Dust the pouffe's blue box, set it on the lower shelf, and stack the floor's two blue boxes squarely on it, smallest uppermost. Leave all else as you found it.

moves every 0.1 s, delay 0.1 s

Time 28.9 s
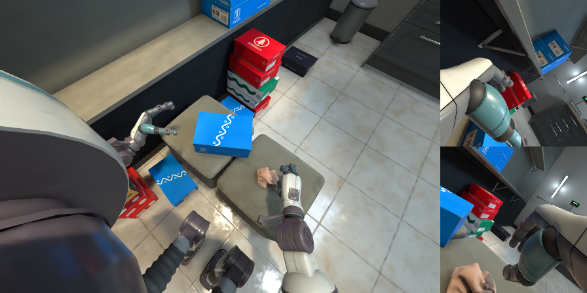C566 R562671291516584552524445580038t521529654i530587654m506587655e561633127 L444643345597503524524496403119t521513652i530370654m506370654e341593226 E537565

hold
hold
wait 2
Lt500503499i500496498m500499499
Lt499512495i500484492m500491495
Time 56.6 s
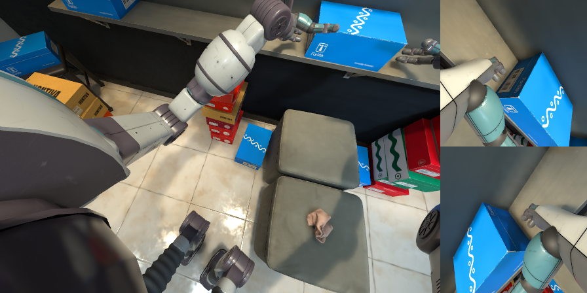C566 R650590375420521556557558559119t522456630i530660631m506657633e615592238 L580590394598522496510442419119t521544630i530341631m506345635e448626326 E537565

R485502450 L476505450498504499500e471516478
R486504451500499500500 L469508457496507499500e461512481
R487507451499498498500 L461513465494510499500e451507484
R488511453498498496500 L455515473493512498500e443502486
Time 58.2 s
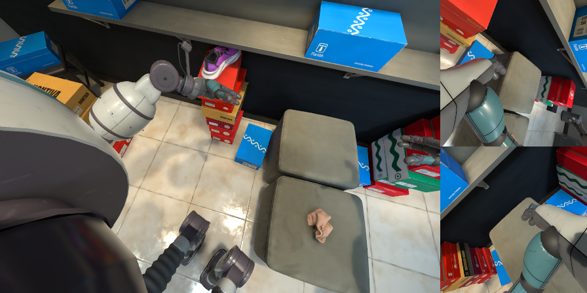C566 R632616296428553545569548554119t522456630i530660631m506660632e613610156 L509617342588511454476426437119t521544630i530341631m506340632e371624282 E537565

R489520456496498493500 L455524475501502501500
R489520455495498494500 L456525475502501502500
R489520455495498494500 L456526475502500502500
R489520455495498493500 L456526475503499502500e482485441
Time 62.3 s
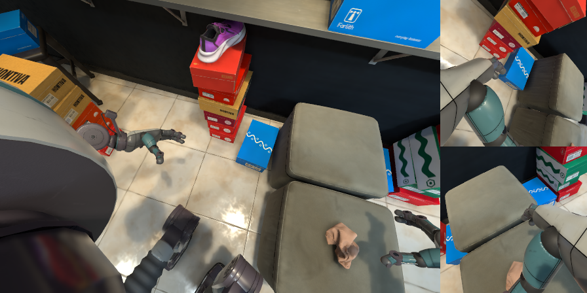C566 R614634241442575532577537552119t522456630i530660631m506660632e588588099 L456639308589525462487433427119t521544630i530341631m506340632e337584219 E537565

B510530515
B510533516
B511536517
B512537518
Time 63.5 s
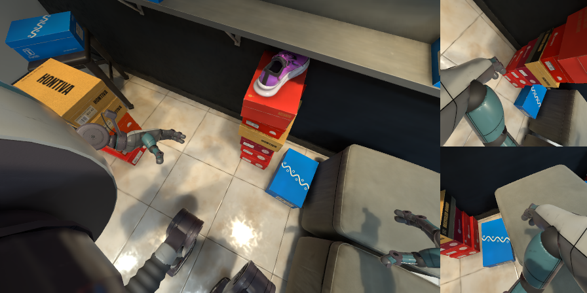C566 R614634240442575532577537552119t522456630i530660631m506660632e588588099 L456639308589524462487433427119t521544630i530341631m506340632e337584219 E537565

B508526513
B507522511
B506518509
B505514507
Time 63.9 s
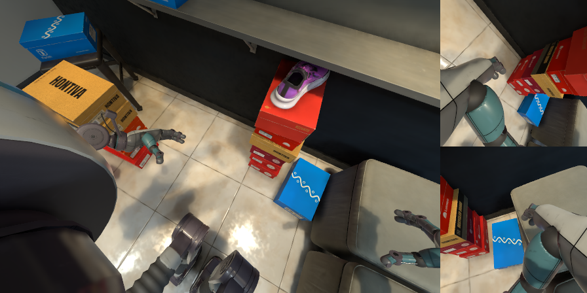C566 R614634240443575532577537552119t522456630i530660631m506660632e589588099 L456640308589524461487433427119t521544630i530341631m506340632e337584219 E537565

B503510505
hold
hold
hold
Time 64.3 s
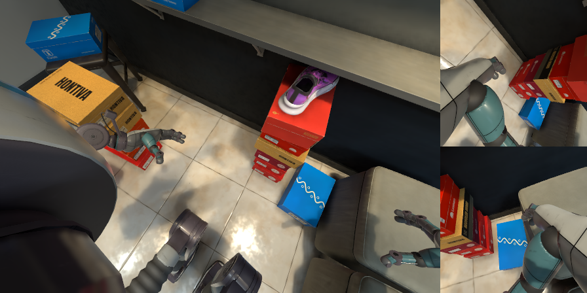C566 R614634240443575532577537552119t522456630i530660631m506660632e589588099 L456640308589524461487433427119t521544630i530341631m506340632e337584219 E537565

hold
hold
hold
hold
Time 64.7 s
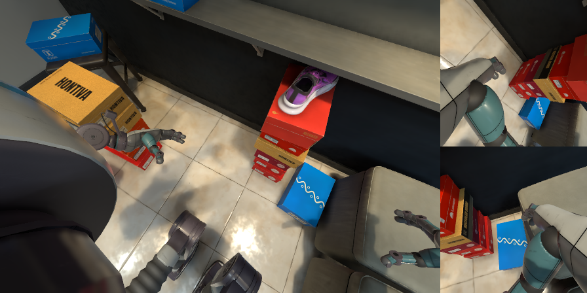C566 R614634240443575532577537552119t522456630i530660631m506660632e588588099 L456639308589524462487433427119t521544630i530341631m506340632e337584219 E537565

R502509506501498498500
R504519513502496495500
R506530520502494493500
R507537525503493491500
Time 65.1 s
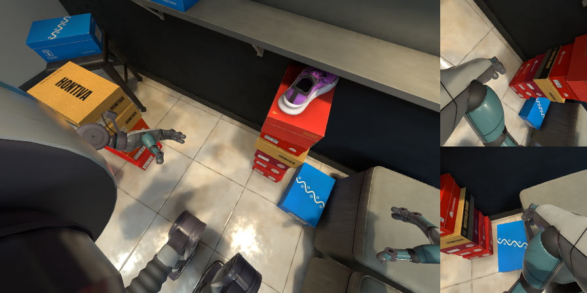C566 R615638243444577531577534555119t522456630i530660631m506660632e590589101 L456639308589524462487433427119t521544630i530341631m506340632e337584219 E537565

R508541528503493490500
R508543529502493489500
R508544530501493489500
R508544530501493489500
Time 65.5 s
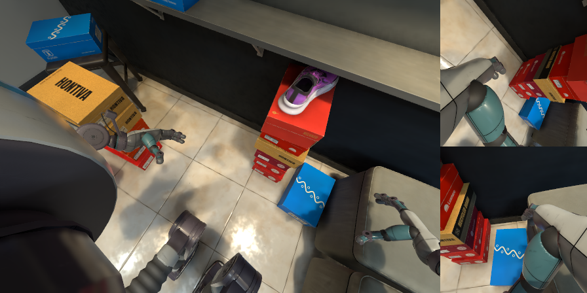C566 R619655254451583528574522564119t522456630i530660631m506660632e593598111 L456639308589524461487433427119t521544630i530341631m506340632e337584219 E537565

R508544530500494489500
R508544530499495489500
R508544531498495490500
R508544530497495490500
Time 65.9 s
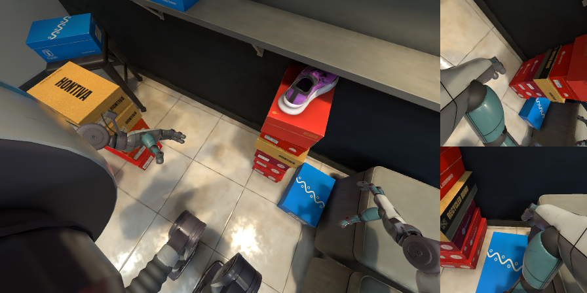C566 R623674267462589523569512571119t522456630i530660631m506660632e593611125 L456639308589524461487433427119t521544630i530341631m506340632e337584219 E537565

R508544530496495490500
R508544531495495490500
R508543531494496491500
R508544531493496491500
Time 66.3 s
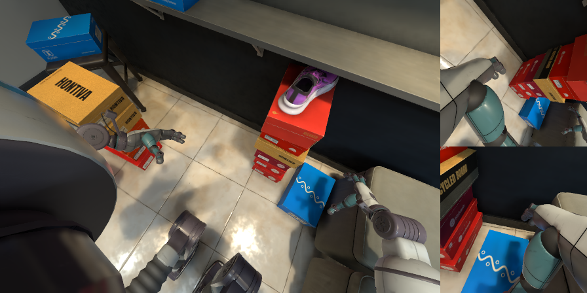C566 R627693279472595514565507576119t522456630i530660631m506660632e592621142 L456639308589524461487433427119t521544630i530341631m506340632e337584219 E537565

R508544531492496491500
R508544532491496492500
R508543531490496492500
R508541529490497493500
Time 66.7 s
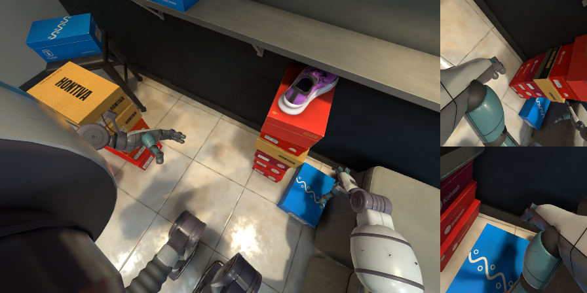C566 R631711291482598502561510579119t522456630i530660631m506660632e590629163 L456639308589525461487433427119t521544630i530341631m506340632e337584219 E537565

R506533524491497494500
R505523518493498495500
R502512509
R501504503
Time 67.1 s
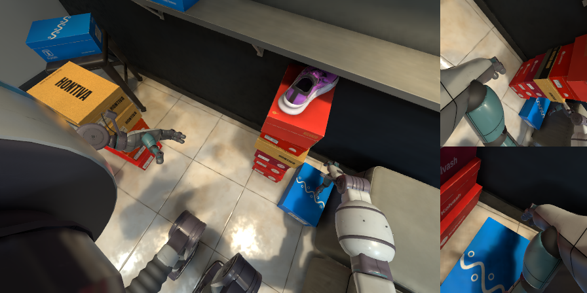C566 R635726301489599488558516580119t522456630i530660631m506660632e589632183 L456639308589524461487433427119t521544630i530341631m506340632e337584219 E537565

hold
hold
R500512500
R501524501
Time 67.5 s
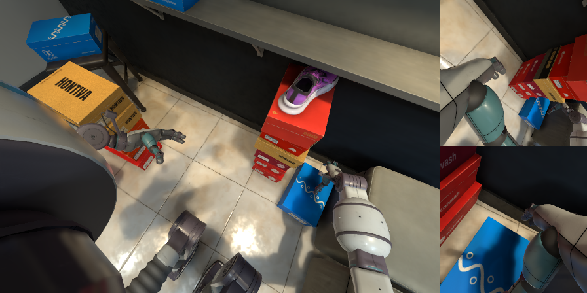C566 R635727302491599487558516580119t522456630i530660631m506660632e588632185 L456639308589524462487433427119t521544630i530341631m506340632e337584219 E537565

R501536501
R502541502
R500540501
R500534500
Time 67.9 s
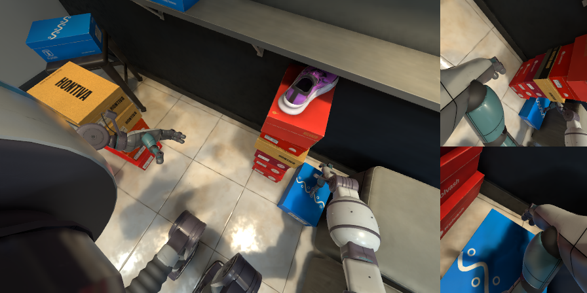C566 R635740302490599487558516580119t522456630i530660631m506660632e585634193 L456639308589524462487433427119t521544630i530341631m506340632e337584219 E537565

R497524497
R491515492
R482510481
R471509470e488511458
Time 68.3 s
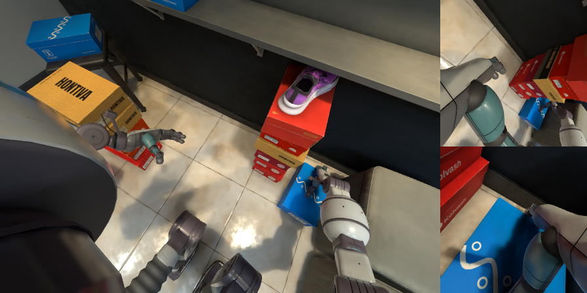C566 R635750302490599487558517580119t520455629i530661630m506660632e583635199 L456640308589524462487433427119t521544630i530341631m506340632e337584219 E537565

R463509463i500496502
R461509461
R460509460t502501501i499495503
R459509460
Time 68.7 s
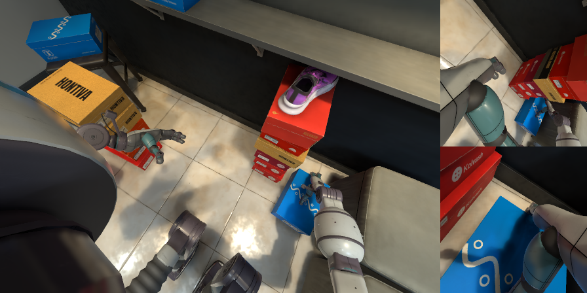C566 R622750290490598486558518580119t520455629i530662628m506660632e579638181 L456640308589524462487433427119t521544630i530341631m506340632e337584219 E537565

R459509459i499495504
R459508460t503501501
R460508460502500498500i500494505e474502455
R461508462t503502502e475500458
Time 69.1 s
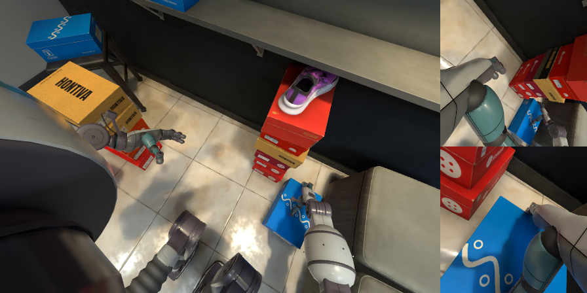C566 R607750275489598486558518580119t521455629i529662629m506660632e570640163 L456640308589524462487433427119t521544630i530341631m506340632e337584219 E537565

R467507468i500494505
R475504476
R488494488i500493505
R499480499
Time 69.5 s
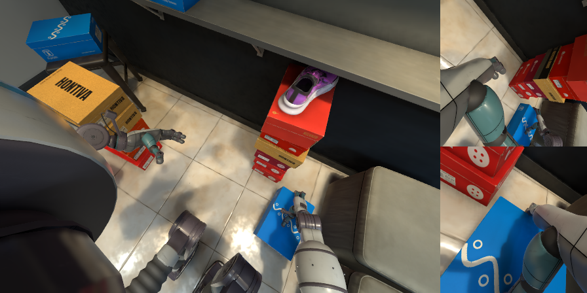C566 R594750264490598486558517580119t522455629i530661629m506660632e564639150 L456640308589524462487433427119t521544630i530341631m506340632e337584219 E537565

R506463508t500502501
R507454510t498500500i500502499
R504459507t498499499i500504497
R502470502i500505497
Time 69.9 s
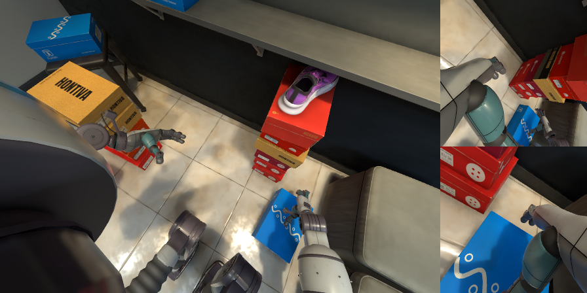C566 R595736265491599488558515580119t523457631i530655634m506660632e565637145 L456639308589524462487433427119t521544630i530341631m506340632e337584219 E537565

R500484500
hold
hold
hold
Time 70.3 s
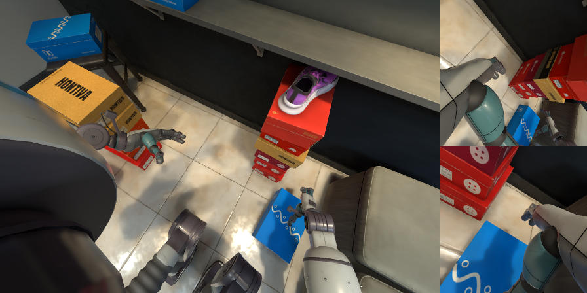C566 R595728266491599488558515580119t521456630i530660631m506660632e567636143 L456639308589524462487433427119t521544630i530341631m506340632e337584219 E537565

R500500500 B499500500
B494498501
B484495504
B472491507
B461487509
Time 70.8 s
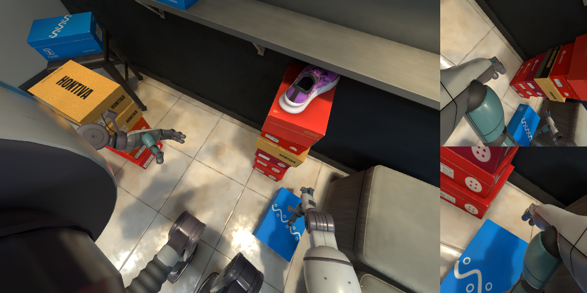C566 R595728265491599487558516580119t521456630i530660631m506660632e566636142 L456640307589524461487433427119t521544630i530341631m506340632e337584218 E537565

B452484511
B445482513
B440481515
B438480516
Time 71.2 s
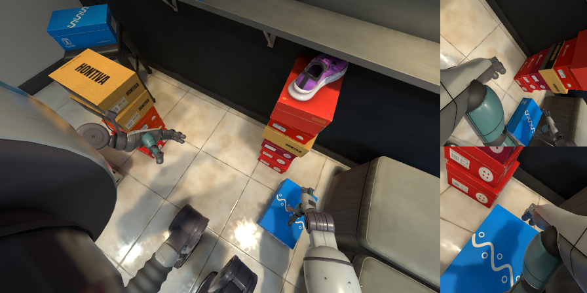C566 R595728265491599487558515580119t521456630i530660631m506660632e567636143 L456639308589524461487433427119t521544630i530341631m506340632e337584219 E537565

B437479515
B439480515
B443481514
B449484513
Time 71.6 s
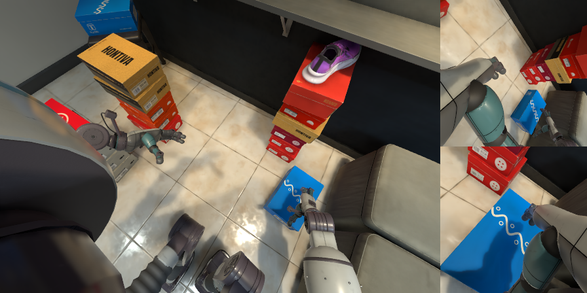C566 R595728266491599488558515580119t521456630i530660631m506660632e567636143 L456639308589524462487433427119t521544630i530341631m506340632e337584219 E537565

B457486510
B466489508
B477493505
B489497503
